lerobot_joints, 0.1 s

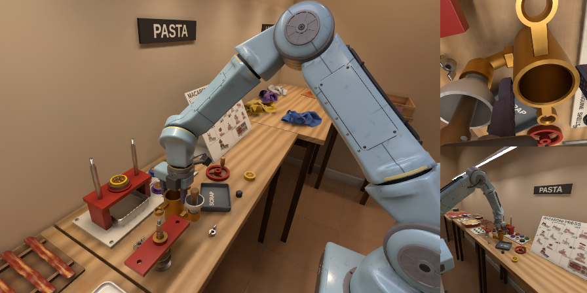R joints 25 44 32 106 -48 47 -73, 562 -18 85, -1 0 -100, 100 -1 -1, 56. Torso joints 585. Base. Camera 266 385 528, 38 -79 -48, -88 -46 7
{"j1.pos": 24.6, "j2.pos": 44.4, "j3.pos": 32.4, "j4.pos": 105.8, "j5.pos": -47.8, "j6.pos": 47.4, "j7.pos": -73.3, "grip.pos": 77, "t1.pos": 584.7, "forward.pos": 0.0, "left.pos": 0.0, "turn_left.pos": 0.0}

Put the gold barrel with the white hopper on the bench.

{"j1.pos": 24.5, "j2.pos": 44.6, "j3.pos": 32.2, "j4.pos": 106.1, "j5.pos": -47.9, "j6.pos": 46.9, "j7.pos": -72.9, "grip.pos": 91, "t1.pos": 584.5, "forward.pos": 0.0, "left.pos": -0.1, "turn_left.pos": 0.0}
